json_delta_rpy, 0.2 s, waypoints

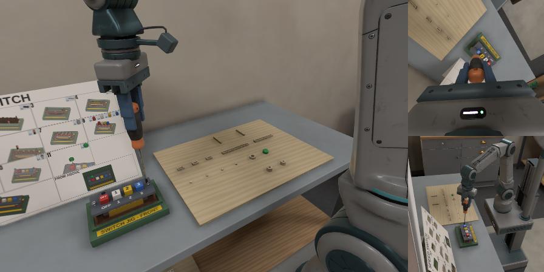R 433 214 1088, 2 2 -100, -80 61 0, 31. Camera 14 280 1270, 77 -41 -49, -49 -87 -4

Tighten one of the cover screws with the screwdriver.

{"arm": {"position": {"x": 3.4, "y": 0.1, "z": 6.8}, "rotation": {"roll": 0.0, "pitch": 0.1, "yaw": 35.2}, "grip": 0.20}}
